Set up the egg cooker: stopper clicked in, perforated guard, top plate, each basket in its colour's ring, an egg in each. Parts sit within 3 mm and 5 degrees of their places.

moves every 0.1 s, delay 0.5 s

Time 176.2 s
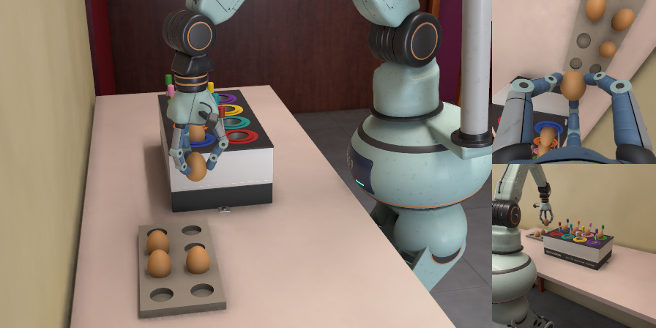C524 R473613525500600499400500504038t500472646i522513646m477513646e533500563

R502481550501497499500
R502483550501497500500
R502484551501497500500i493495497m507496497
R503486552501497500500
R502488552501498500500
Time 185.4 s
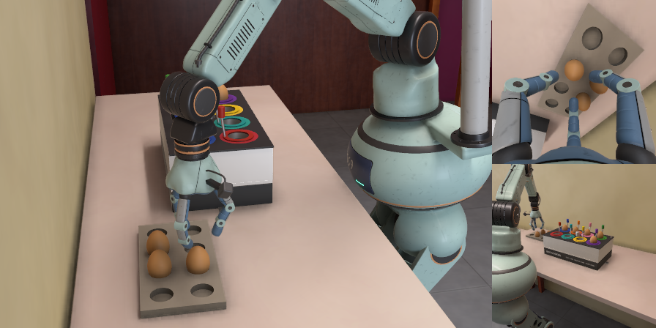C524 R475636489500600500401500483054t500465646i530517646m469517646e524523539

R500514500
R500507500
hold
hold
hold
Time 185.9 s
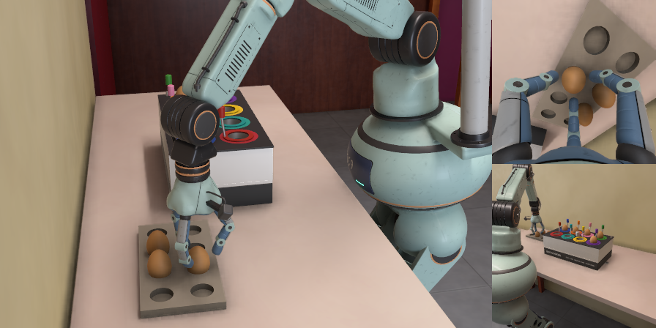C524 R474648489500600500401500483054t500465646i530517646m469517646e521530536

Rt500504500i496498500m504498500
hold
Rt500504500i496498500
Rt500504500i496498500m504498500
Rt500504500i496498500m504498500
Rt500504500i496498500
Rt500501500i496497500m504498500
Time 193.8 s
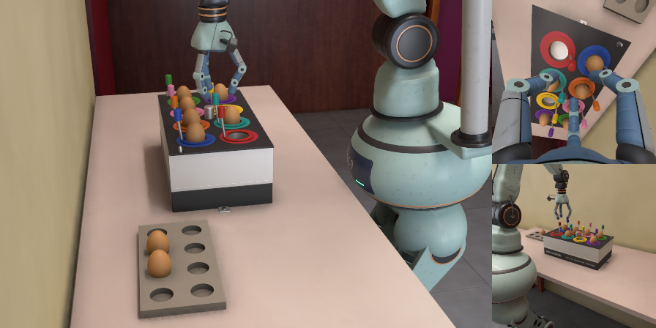C524 R478597570500600500400500504053t500465647i530518647m470517646e548487582

R484521454
R484522456
R484524456
R484526456500500501500
R485528458
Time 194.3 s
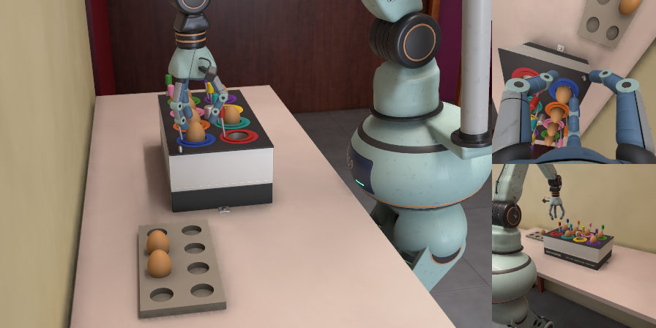C524 R469606544501600500400500504053t500465647i530518647m470517646e534497570

R486530460
R487532463
R489533468
R492527480
R496520491
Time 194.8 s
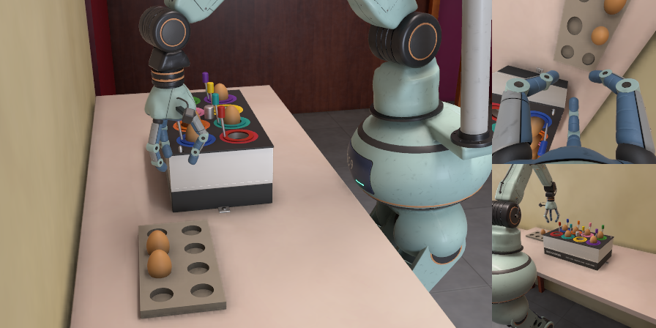C524 R460619520500600501400500504053t500465647i530518647m470517646e522512556

R499510497
hold
R500500500
hold
hold
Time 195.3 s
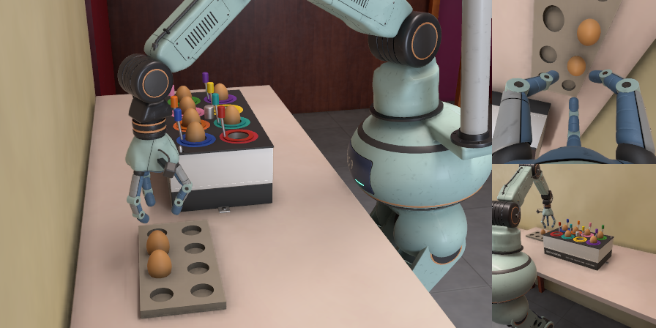C524 R454635503500600501400500504053t500465647i530518647m470517646e515528546

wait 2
R499510501
R499520501
R500526501
R500525500
R500521500
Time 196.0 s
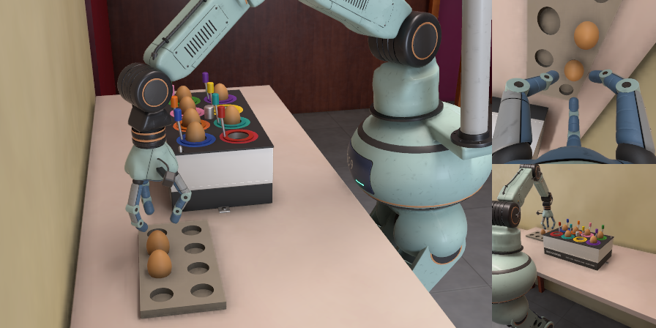C524 R454636503500600500400500504053t500465647i530518647m470517646e515529546

R500515500
R500507500
hold
hold
Rt500505500i495497500m504498501
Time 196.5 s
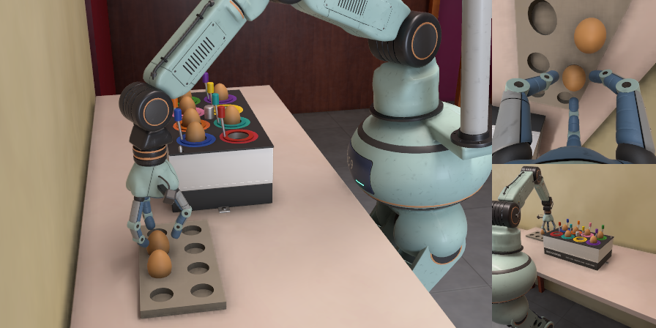C524 R454647503500600500400500504053t500465647i530518647m470517646e512536544

hold
Rt500505500i495497500m504498500
Rt500505500i495497500m505497500
Rt500505500i495497500m505497500
Rt500501500i499499500m505497500
Rt500502499i497498499m502499499
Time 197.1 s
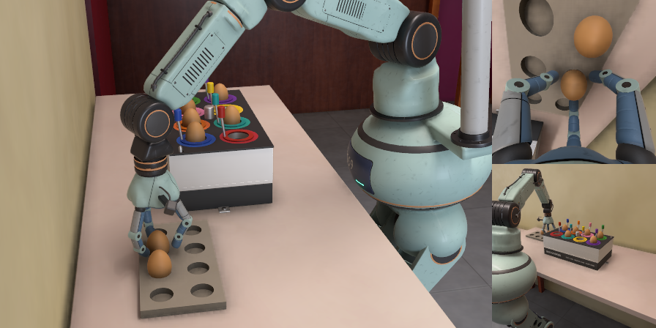C524 R454650503500600500400500504049t500468647i528516647m472516647e512537544

Rt500505498i493496497m506497497
R500499500t500506498i492495497
R500494500
R501486501m506497498
R503473505500499500500
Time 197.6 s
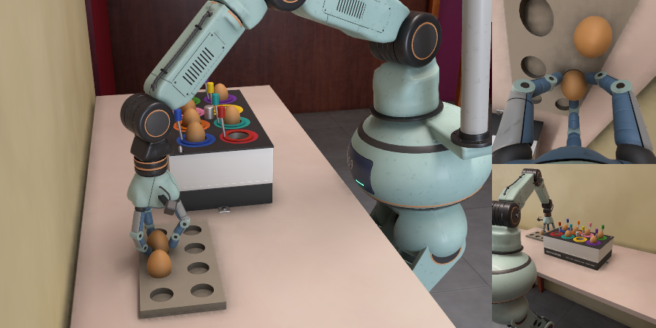C524 R454650503500600500400500504040t500472647i524514647m476513647e512537544

R506462511
R510458520500498500500t500506498m507496498
R514460527500497500500t500507498i491495497
R517461532500497499500t500508498i490494496m508495497
R518464535500497499500
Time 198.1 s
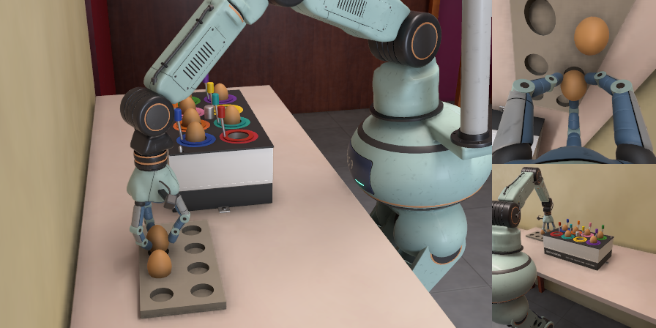C524 R455644504500600500400500503038t500472647i524514647m477513647e514532545

R519466537500497499500
R520468537501497499500
R520469537501496499500
R521469539501496500500
R521470540500497500500
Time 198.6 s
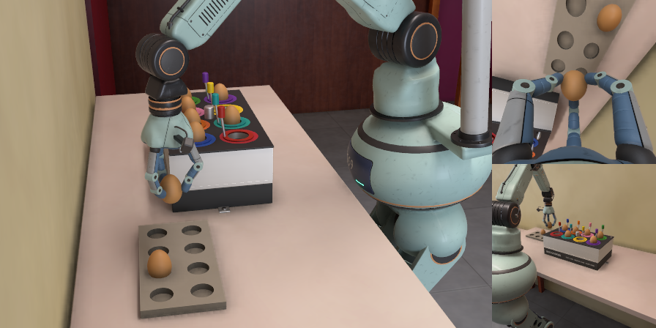C524 R463622519499600499400499498038t500473647i523514647m477513647e524510557

R521472541500497499500
R521474541501497499500
R522475542501497499500
R523477543501496499500
R523480543501496499500
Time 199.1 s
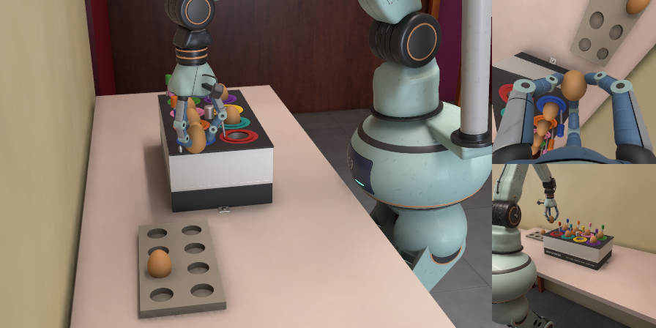C524 R474605540499600499400499492038t500473647i523514647m477513647e539494571

R521488541
R519499538500498499500
R512516524
R505531510501499500500
R501543503
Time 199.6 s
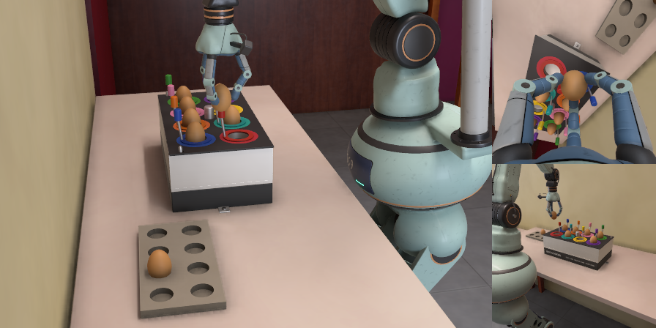C524 R486593562499600500401499485038t500473647i523514647m477513647e557484583

R500546500
R500536500
R501522500
R501511500
Rt500507497i492494496m509496496
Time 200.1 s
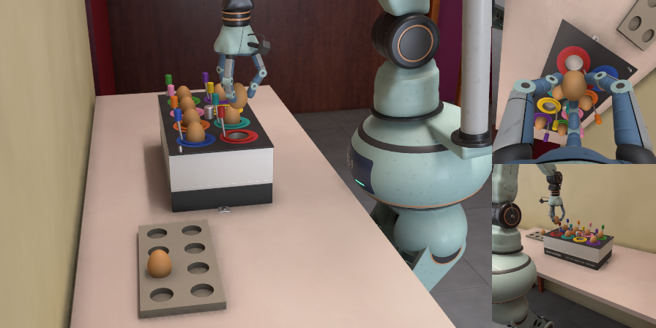C524 R492604574500600500401500483038t500473647i523514647m477513647e557484584

hold
hold
hold
hold
hold
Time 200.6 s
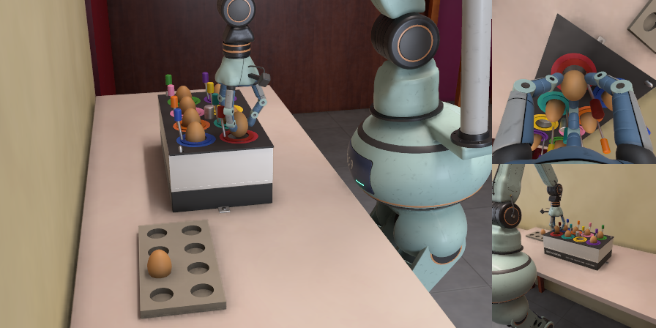C524 R492615574500600500401500483038t500473647i523514647m477513647e549487583

R500505500
R500510500
R500510500
R499507500
R500504500
hold
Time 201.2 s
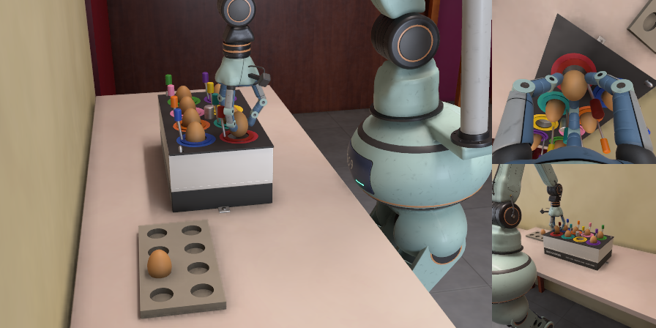C524 R492616574500600500401500483038t500473646i524513646m477513646e548487583

hold
Ri490495497m507495498
hold
hold
Rt500504499i495497499m504497499
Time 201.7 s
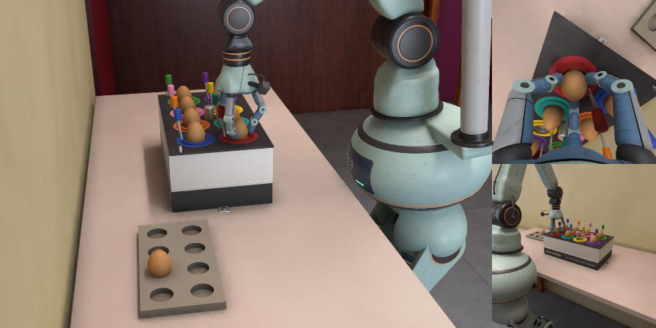C524 R492620574500600500401500483038t500473646i524513646m477513646e545489582

R500499500t500499500i501500500m501500500
Rt500498500i502501500m499501500
R500498500t500496500i504502500m497502500
R500492500t500493500i506503499m494504499
R500483500
R500470500t500497500
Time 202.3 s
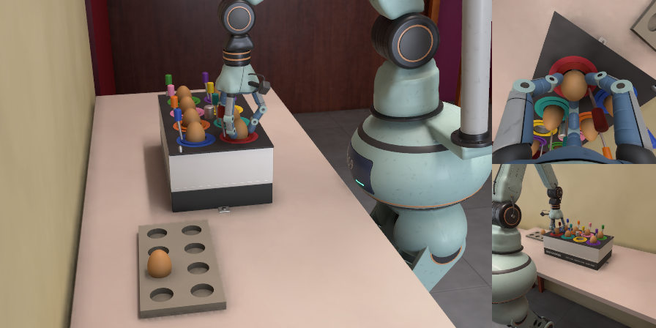C524 R492619574500600500401500483038t500473647i524514647m476513647e545488582

R499459499i501501500m498501500
R497456494
R494461485
R488475469
R482492456
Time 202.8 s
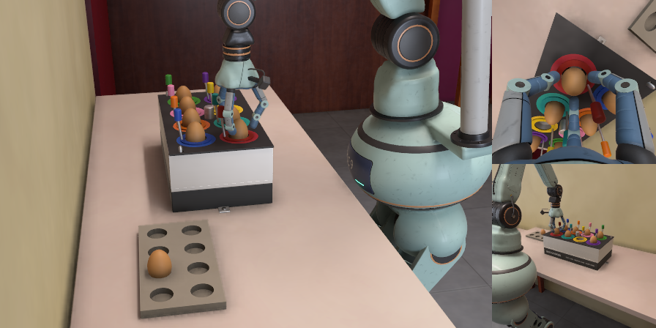C524 R492614574500600500401500483052t500465647i530517646m471517646e551486583

R480506451
R481514451
R481519451
R481521452
R481523451
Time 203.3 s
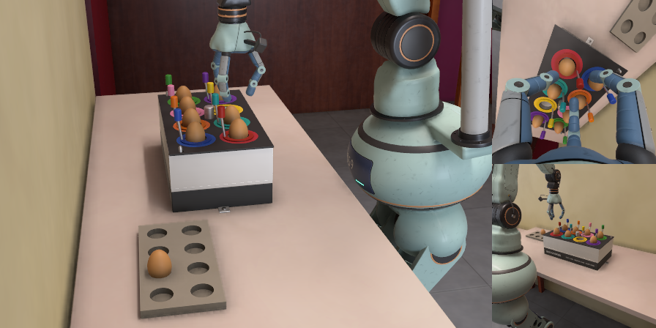C524 R488595564500600500401500483054t500465647i530518646m470517646e556484582

R482524453
R482526454
R482526455
R482528454
R482528455
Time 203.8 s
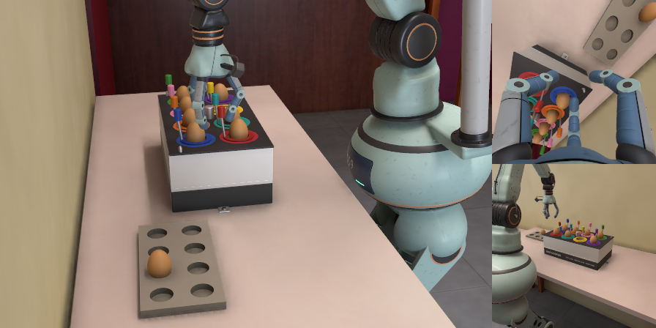C524 R478603537500600501401500483054t500465647i530518646m470517646e540494569

R483529455
R483530456
R483531457
R484530461
R488525472
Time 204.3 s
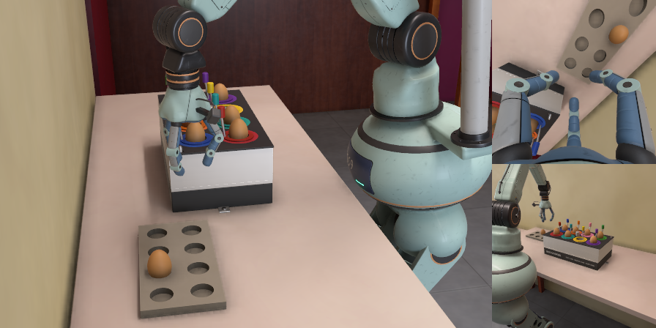C524 R468617512501600501401501483054t500465647i530518646m470517646e526511553

R492518482
R496509492
hold
hold
hold
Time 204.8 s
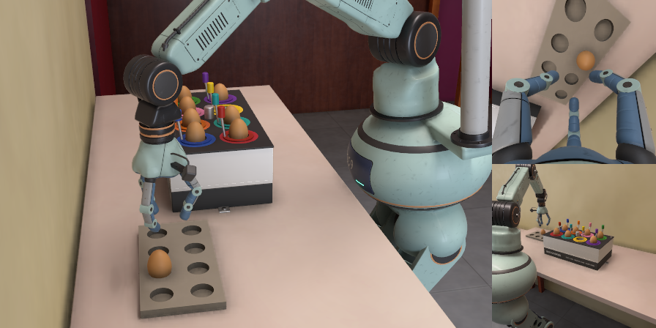C524 R459633489501600501401501483054t500465647i530518646m470517646e517533538

hold
hold
hold
R500510500
R499521500
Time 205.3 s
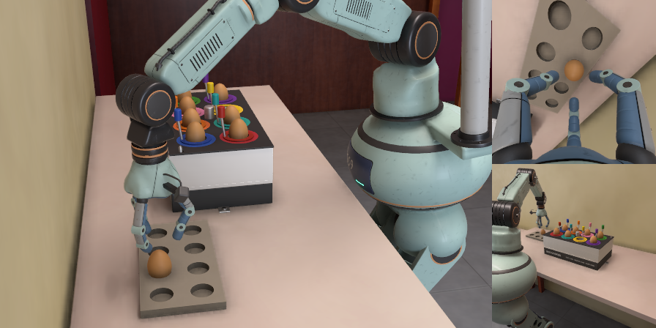C524 R457636486500600500401500483054t500465647i530518646m470517646e517536537

R499526500
R500525500
R501521500
R500513500
R500506500
R500502500
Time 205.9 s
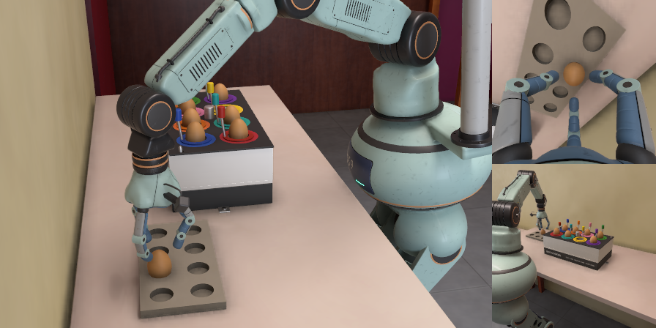C524 R457644486500600500401500483054t500465647i530518646m470517646e515541536

hold
hold
Rt500505500i496498500m504498500
hold
Rt500505500i496498500m504498500
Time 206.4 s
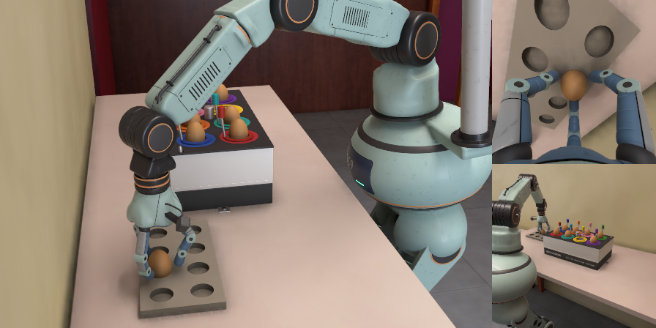C524 R457650486500600500401500483054t500465647i530518646m470517646e514544535

Rt500505500i496498500m504498500
Rt500505500i496498500m504498500
Rt500505500i496497500m504498500
Rt500500499i501500500m504498500
Rt500504499i497498499m503498499
Rt500507497i492495497m507495497
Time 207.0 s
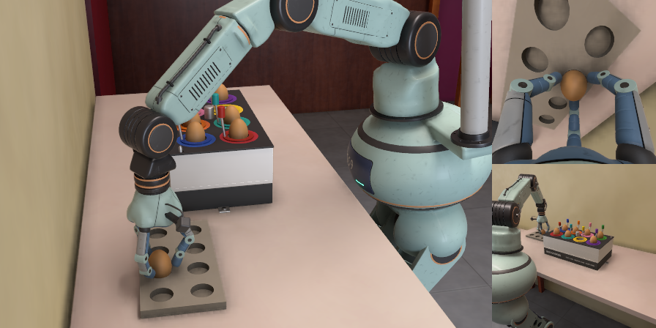C524 R457650486500600500401500483043t500471647i526515646m474515646e514544535

Rt500506498i493496498m504497498
R500499500i494497498
R500493500
R500485501
R501472506m505496498
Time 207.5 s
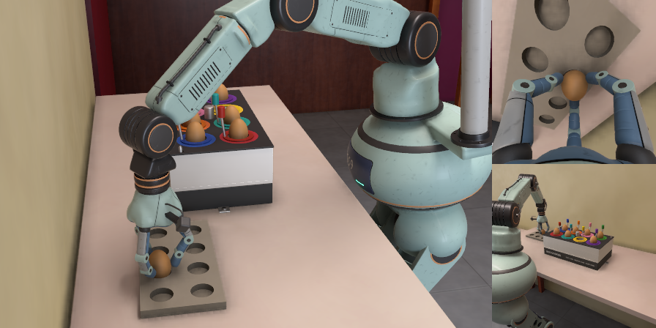C524 R457650486500600500401500483039t500473647i524514646m477514646e514544535

R502461513500499500500i494496498m506496498
R504458523500498500500t500506498i493495497m507496497
R507460533500498500500t500507498m508495497
R508463540500498500500
R508467544501497499500
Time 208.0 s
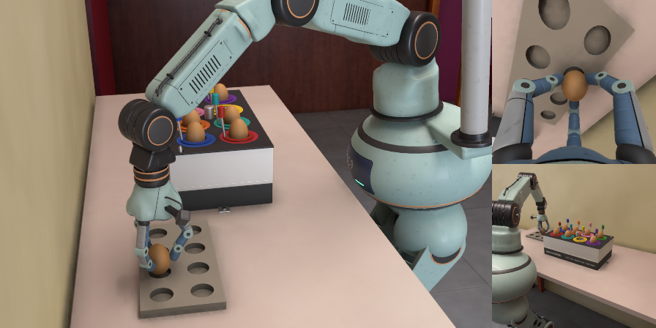C524 R457644487500600500401500483038t500474646i524515646m476514646e516539537

R508469546501497499500
R509472545501497499500
R509473547
R509474548500498499500
R509476549500497499500
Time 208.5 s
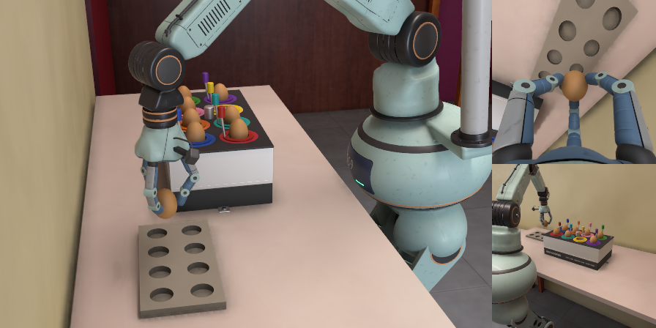C524 R461623505499600499402499478038t500474647i524514646m477514646e522516550

R509477550501497500500
R509478550501497500500
R509479549501497499500
R509480549501497499500
R509481550501497500500
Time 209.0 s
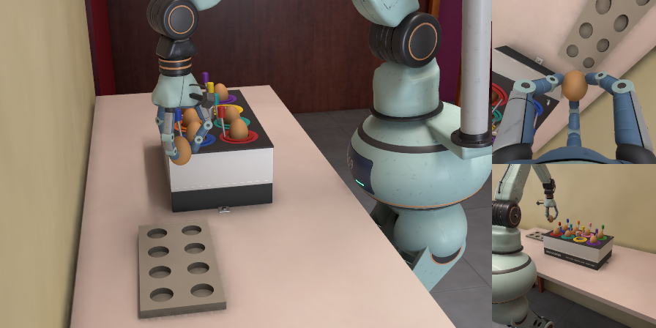C524 R466608531500600499404500474038t500474647i524514646m477514646e532500566

R510482551500497500500
R510483552500498499500
R509484552501498499500
R509486552501497500500
R510487553501497500500
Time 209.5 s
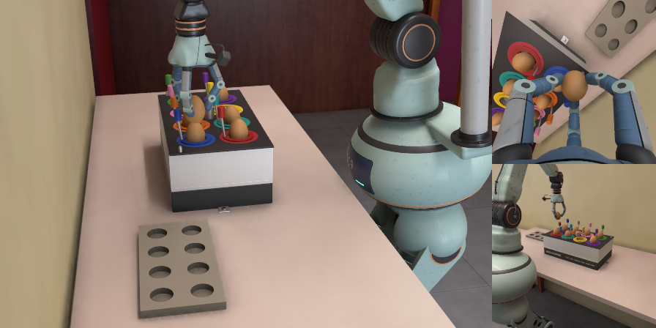C524 R471597558499600500405499468038t500474647i524514646m477514646e544490579

R510489553501497499500
R509493552501497499500
R509497552501498500500
R509503552501498500500
R509512547501498500500
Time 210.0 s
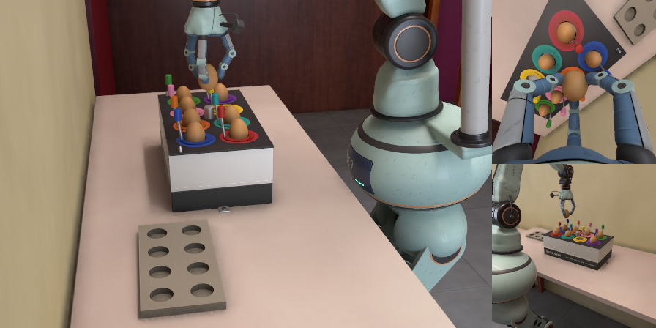C524 R477589587499600499407499463038t500474647i524514646m477514646e554485587

R506527534
R502540516501499499500
R500548505
R500549501
R500537500500500501500
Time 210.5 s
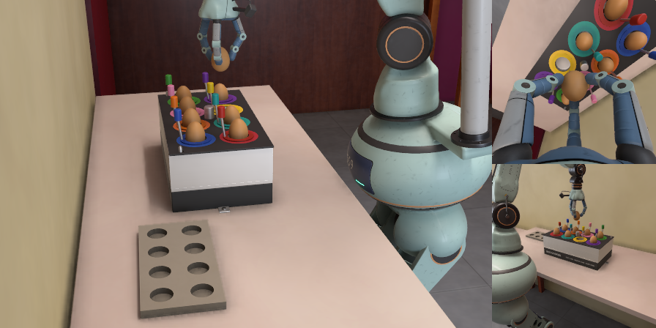C524 R483589615500600499409499459038t500474647i524514646m477514646e556484592

R501524500
R501512500
hold
hold
hold
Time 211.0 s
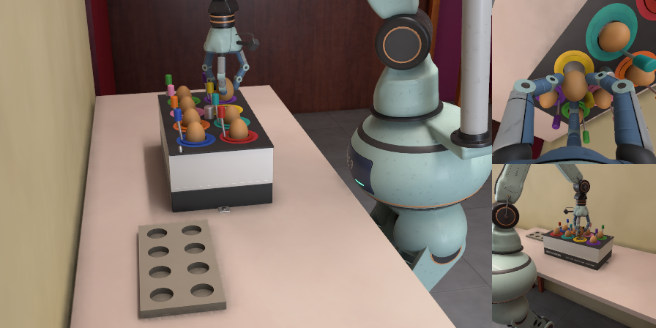C524 R483612619500600500409500458038t500474647i524514646m477514646e543490597

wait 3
R500505500
R500509501
R500510501
R500508500
hold
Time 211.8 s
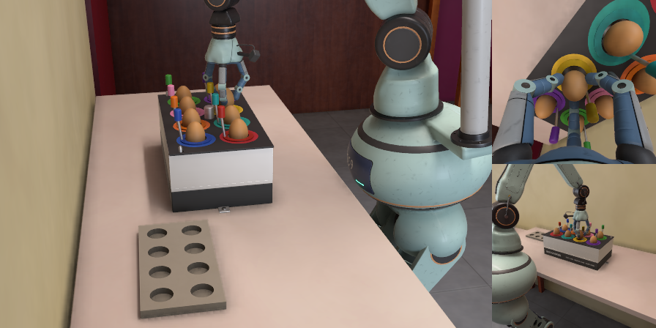C524 R484615619500600500409500458038t500474647i524514646m477514646e541491598

R500501500
hold
hold
hold
Rt500503499i496497499m504498499
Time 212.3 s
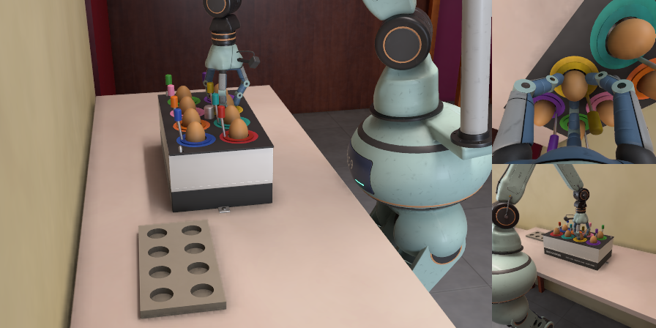C524 R484620620500600500409500458038t500474647i524514646m477514646e538493599

R500499500t500501500i499500500m501500500
Rt500498500i502501500m498501500
R500497500t500496500i504502500m496502500
R500492500t500492500i506503500m493503500
R500485500m495503500
R500474500i503501500
R501464500
R510461502
R520462504
R533468507
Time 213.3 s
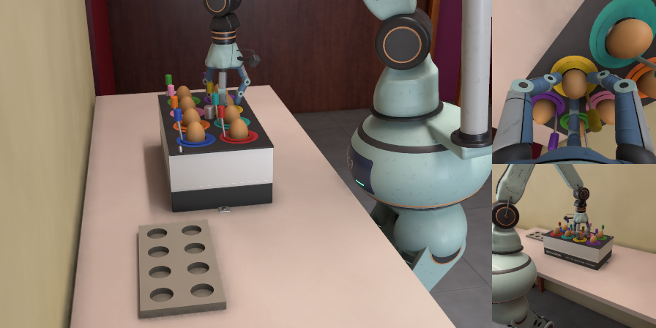C524 R484617620500600500409500458050t500467647i529517647m472516647e541491598

R542475508
R547480509
R548484509
R549487510
R550489510
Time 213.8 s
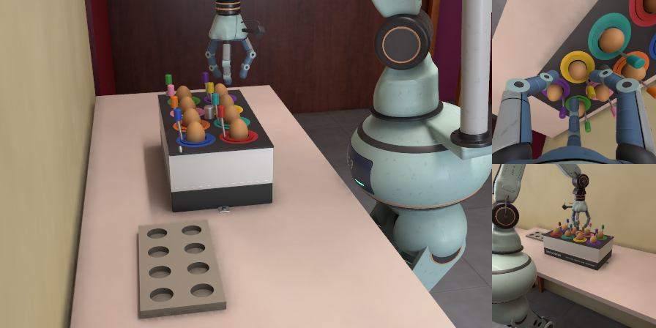C524 R490598621499600500409499458054t500465647i531517647m470518647e558484593

R549491510
R536495507
R516499503
hold
hold
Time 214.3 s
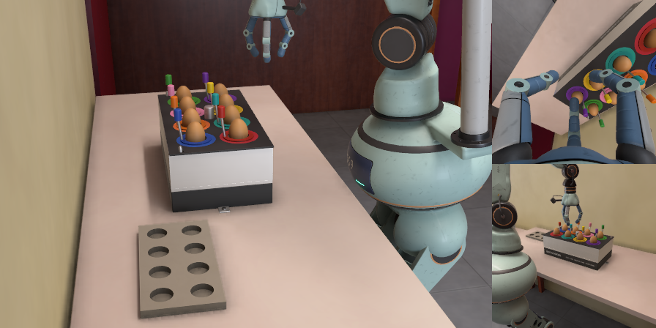C524 R516588626499600500409499458054t500465647i531517647m470518647e580480583

R500500500
hold
hold
hold
hold
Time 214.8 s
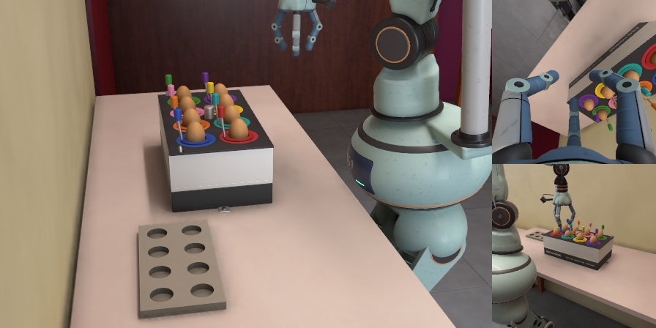C524 R528586628499600500409499458054t500465647i531517647m470518647e585480578

hold
hold
hold
hold
hold
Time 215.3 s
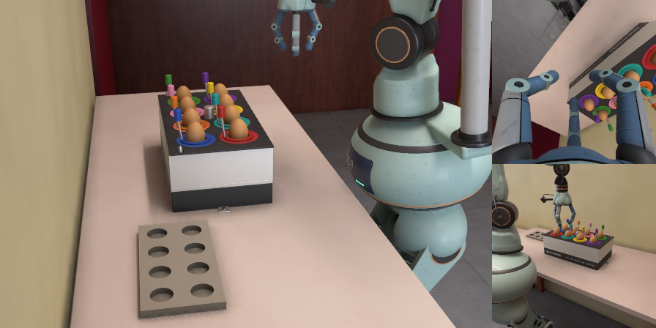C524 R528586628500600500409500458054t500465647i531517647m470518647e585480578

hold
hold
hold
hold
hold
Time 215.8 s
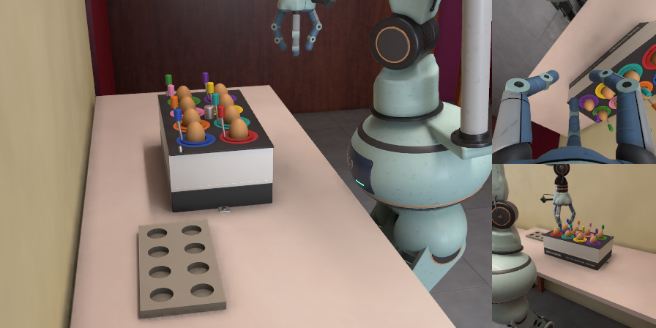C524 R528586628500600500409500458054t500465647i531517647m470518647e585480578

done
